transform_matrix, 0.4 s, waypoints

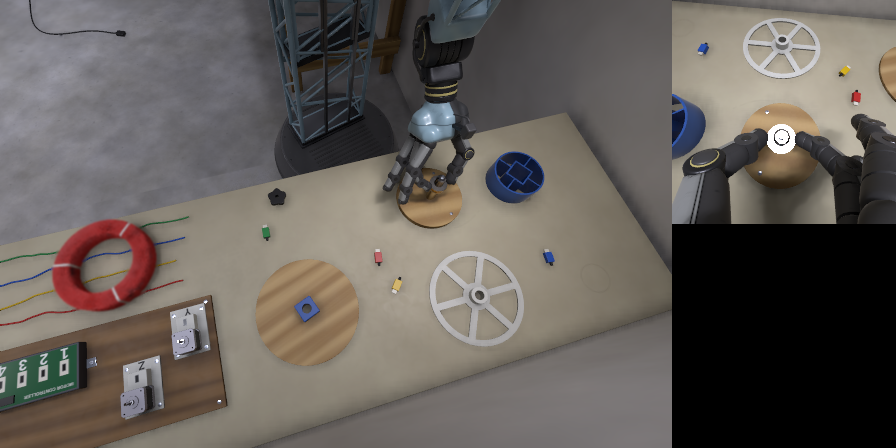R 598 -115 92, 56 -14 -82, -24 -97 1, 34, tips 0 -33 176, 30 96 176, 0 24 178, -30 105 172. Base. Camera 774 -499 726, -29 20 -94, 51 86 2
matrix: 0.794 -0.238 0.559 0.598 -0.190 -0.971 -0.144 -0.115 0.577 0.008 -0.817 0.092; gripper: 0.034; thumb: 0.000 -0.033 0.176; index: 0.030 0.096 0.176; middle: 0.000 0.024 0.178; ring: -0.030 0.105 0.172
base: 0.000 0.000 0.000

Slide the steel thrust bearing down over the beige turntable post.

matrix: 0.794 -0.239 0.559 0.597 -0.190 -0.971 -0.145 -0.115 0.578 0.008 -0.816 0.044; gripper: 0.020; thumb: 0.000 -0.028 0.175; index: 0.030 0.095 0.176; middle: 0.000 0.014 0.175; ring: -0.030 0.108 0.170
